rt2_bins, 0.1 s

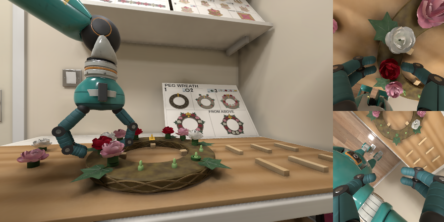R 300 -143 1168, -1 1 -100, 70 -71 -1, 49, tips 0 -33 130, 12 32 131, -12 32 131. L 455 74 896, -1 0 -100, 36 -93 0, 49, tips 0 34 130, 12 -32 131, -12 -32 131. Base. Head -9 0. Camera 184 -15 980, 99 -16 0, -16 -99 0

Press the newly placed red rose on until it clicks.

0 128 128 128 128 128 128 156 128 128 128 128 128 128 128 128 128 128 128 138 128 128 128 155 128 128 128 128 128 128 128 128 128 128 128 128 128 128
